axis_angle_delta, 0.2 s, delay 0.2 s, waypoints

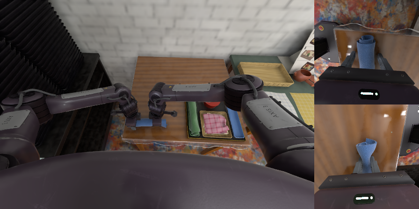R 403 17 722, 1 0 -100, -100 0 -1, 22. L 394 152 723, 0 0 -100, 100 -1 0, 68. Base. Head 3 60. Camera 122 5 1432, 49 2 -87, 5 -100 0

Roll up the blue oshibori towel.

right position: 0.0 0.0 0.0; rotation: 0.02 0.60 -0.80 0.4; gripper: 2.0
left position: -0.1 0.0 0.0; rotation: -0.74 0.68 0.03 0.4; gripper: 6.2
base: 0.0 -0.1 0.0
